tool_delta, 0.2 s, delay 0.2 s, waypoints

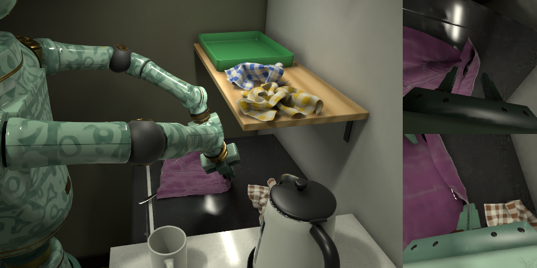R 84 634 877, 36 86 36, 92 -38 -1, 2. L 36 645 1058, 33 94 -5, 93 -31 18, 54. Base. Camera 679, -1 48 87, 100 1 0

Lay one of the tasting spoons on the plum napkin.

R500500500499500500498 L494496457498500500500 B500500500
